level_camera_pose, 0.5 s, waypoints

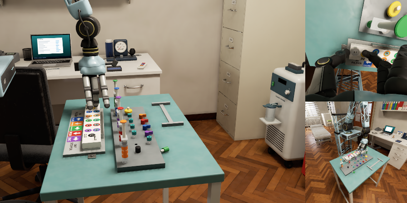R -234 405 1157, 2 100 -4, 29 -4 -96, 35, tips 0 -30 176, 30 123 159, 0 28 178, -30 124 158. Camera 466, 0 34 94, 100 1 0
R442601539502600496529496404035t500500500i500500500m500500500r500500500

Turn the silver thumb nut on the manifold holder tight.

R442602539503600493535492407022t500504500i500502498m500491500
